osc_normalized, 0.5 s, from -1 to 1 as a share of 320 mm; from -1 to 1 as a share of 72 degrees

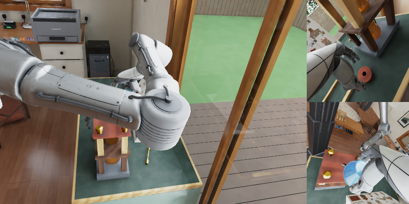R 481 -274 353, 1 0 -100, -36 93 -1, 71, tips 11 6 134, 26 93 135, 7 94 135, -11 46 60. L 499 -69 59, 0 0 -100, -37 93 0, 72, tips 11 -7 134, 25 -95 135, 7 -95 135, -11 -44 71. Base. Camera -70 -775 866, 68 46 -57, 60 -79 9

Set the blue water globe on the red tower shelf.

[-0.117, 0.085, -0.091, -0.002, 0.002, 0.149, -0.10, -0.003, 0.000, 0.000, 0.000, 0.000, 0.000, 0.000, 0.000, 0.000, 0.000, 0.000, 0.000, 0.000, 0.000, 0.000, 0.000, 0.000, 0.000, -0.39, 0.000, 0.000, 0.000, 0.000, 0.000, 0.000, 0.000, 0.000, 0.000, 0.000, 0.000, 0.000, 0.000, 0.000, 0.000]
